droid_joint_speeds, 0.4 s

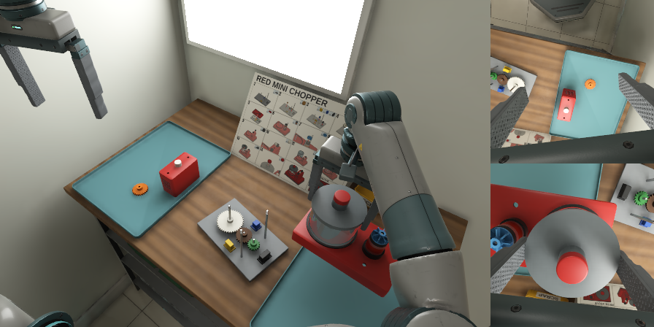R joints 115 73 -92 96 -80 110 -133, 516 -538 234, 1 1 -100, 38 93 1, 118. L joints 135 15 -84 89 -45 105 -97, 435 -1 461, 0 0 -100, 0 100 0, 128. Torso joints 653. Camera 48 -456 803, 68 19 -71, 27 -96 0

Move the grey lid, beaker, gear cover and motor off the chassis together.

[-0.16, 0.16, -0.22, 0.08, -0.13, -0.37, -0.14, 0.17, 0.00, 0.00, 0.00, 0.00, 0.00, 0.00, 0.00, 0.00, 0.000]
